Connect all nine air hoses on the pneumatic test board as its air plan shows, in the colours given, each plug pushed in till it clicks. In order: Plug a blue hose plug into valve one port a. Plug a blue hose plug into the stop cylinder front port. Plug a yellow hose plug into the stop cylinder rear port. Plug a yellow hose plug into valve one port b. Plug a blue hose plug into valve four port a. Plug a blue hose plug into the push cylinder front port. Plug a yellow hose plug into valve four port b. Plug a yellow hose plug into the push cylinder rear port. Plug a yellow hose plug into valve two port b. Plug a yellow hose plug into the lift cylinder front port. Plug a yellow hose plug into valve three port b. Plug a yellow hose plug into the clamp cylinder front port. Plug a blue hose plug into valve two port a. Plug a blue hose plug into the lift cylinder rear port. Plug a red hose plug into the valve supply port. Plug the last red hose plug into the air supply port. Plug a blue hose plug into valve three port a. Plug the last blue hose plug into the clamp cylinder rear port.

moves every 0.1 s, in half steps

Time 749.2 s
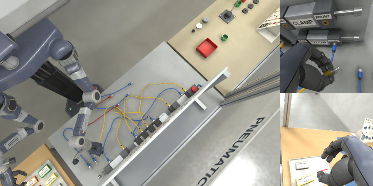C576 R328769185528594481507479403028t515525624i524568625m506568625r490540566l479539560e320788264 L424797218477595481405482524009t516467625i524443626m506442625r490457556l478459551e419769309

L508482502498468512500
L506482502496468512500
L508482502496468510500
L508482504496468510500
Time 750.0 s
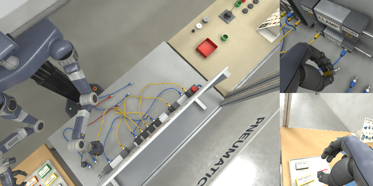C576 R328769184528594481507479403028t515525624i524568625m506568625r490540566l479539560e320788264 L427790217475589462408466479009t514466625i524443626m507442625r490457556l478459551e416765304

L506484504492468510500
L508482502492468508500
L506482502492468508500
L506484502492468506500
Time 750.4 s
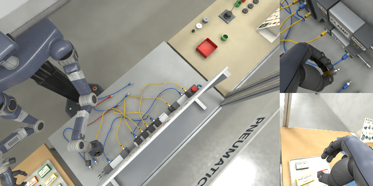C576 R328769185528594481507479403028t515525624i524568625m506568625r490540566l479539560e320788264 L429786216480585451419458460009t513466625i524443626m507441626r490457556l478459551e416763302

L508488502490468506500t505473490m499513493
L510492496490468506500
L514500490492470506500
L520512484492476506500
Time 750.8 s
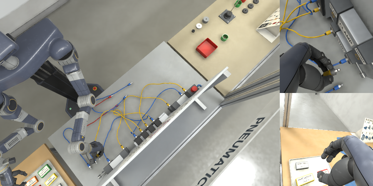C576 R328769185528594481507479403028t515525624i524568625m506568625r490540566l479539560e320788264 L432785214489581442432452445009t513466625i524444626m507441625r490457556l478459551e414762300

L520518484494482504500t506473489i497513495
L512510492
hold
R500498504
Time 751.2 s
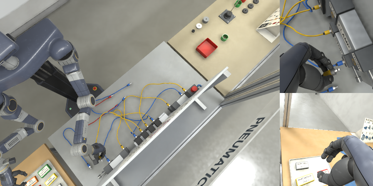C576 R328769184528594481507479403028t515525624i524568625m506568625r490540566l479539560e320788264 L434787212492580440435450442009t514466625i524443626m507441625r490457556l478459551e414760299

hold
L500500502
L500500502
hold
hold
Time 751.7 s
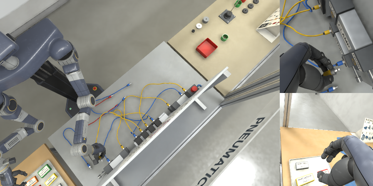C576 R328769184528594481507479403028t515525624i524568625m506568625r490540566l479539560e320788264 L434788212492580440435450442009t514466625i524443626m507441625r490457556l478459551e414760299

Lt507473489i497514494m498514493
hold
hold
hold
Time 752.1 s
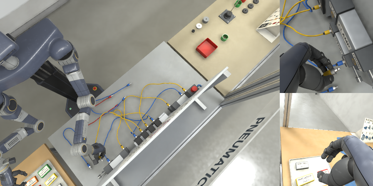C576 R328769185528594481507479403028t515525624i524568625m506568625r490540566l479539560e320788264 L434788212492580440435450442009t515466625i523443626m505442625r490457556l478459551e414760299

hold
hold
hold
hold
